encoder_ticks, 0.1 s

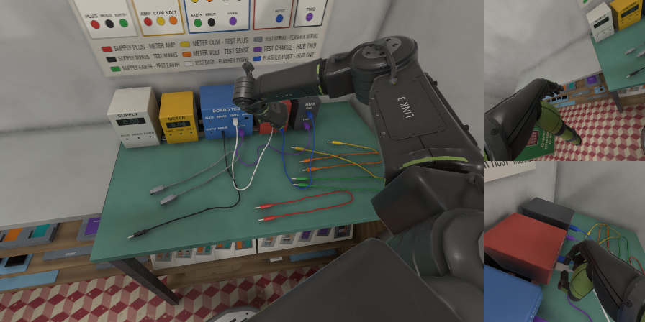R joints 96 42 -122 80 -115 85 -16, 565 -413 77, 38 -11 -92, -37 -93 -4, 3, tips 16 34 105, 19 60 108, 7 46 62, -11 43 55, -22 42 51. L joints 110 96 -86 141 82 -81 46, 330 327 259, 0 0 -100, -100 0 0, 96, tips 15 12 123, 21 -106 124, 4 -106 125, -13 -107 122, -28 -104 102. Torso joints 459. Base. Head -29 50. Camera 86 -37 574, 57 -32 -76, -49 -87 0
3143,2528,655,2954,735,3015,1863,3,16,34,105,19,60,108,7,46,62,-11,43,55,-22,42,51,3303,3140,1075,3657,2978,1126,2574,96,15,12,123,21,-106,124,4,-106,125,-13,-107,122,-28,-104,102,459,0,0,2048,1716,2611

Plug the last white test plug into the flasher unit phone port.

3139,2516,659,2926,737,3006,1847,0,20,52,95,22,40,94,7,46,62,-11,44,55,-22,42,51,3302,3138,1074,3655,2977,1126,2575,96,15,12,123,21,-106,124,4,-106,125,-13,-107,122,-28,-104,102,459,0,0,2048,1715,2611
